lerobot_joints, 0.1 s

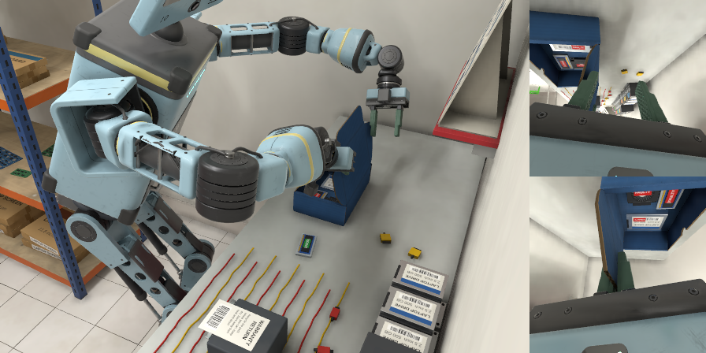R joints 122 40 -108 113 68 -32 9, 537 -45 154, 40 61 -68, -91 32 -25, 2. L joints 115 29 -97 54 132 -71 -98, 652 154 160, -2 -64 -77, 91 -32 24, 56. Torso joints 418. Base. Camera 477 -1034 806, -11 82 -57, 99 14 -1
{"right_j1.pos": 122.3, "right_j2.pos": 40.2, "right_j3.pos": -108.0, "right_j4.pos": 113.0, "right_j5.pos": 67.8, "right_j6.pos": -31.5, "right_j7.pos": 9.3, "right_grip.pos": 2, "left_j1.pos": 115.4, "left_j2.pos": 29.3, "left_j3.pos": -96.5, "left_j4.pos": 54.3, "left_j5.pos": 132.3, "left_j6.pos": -71.3, "left_j7.pos": -97.8, "left_grip.pos": 51, "t1.pos": 418.1, "forward.pos": 0.0, "left.pos": 0.0, "turn_left.pos": 0.0}

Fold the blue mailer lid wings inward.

{"right_j1.pos": 122.3, "right_j2.pos": 40.3, "right_j3.pos": -108.0, "right_j4.pos": 113.0, "right_j5.pos": 67.3, "right_j6.pos": -31.5, "right_j7.pos": 9.3, "right_grip.pos": 0, "left_j1.pos": 116.0, "left_j2.pos": 36.3, "left_j3.pos": -98.7, "left_j4.pos": 68.2, "left_j5.pos": 132.4, "left_j6.pos": -65.1, "left_j7.pos": -94.5, "left_grip.pos": 51, "t1.pos": 417.4, "forward.pos": 0.0, "left.pos": 0.0, "turn_left.pos": 0.0}
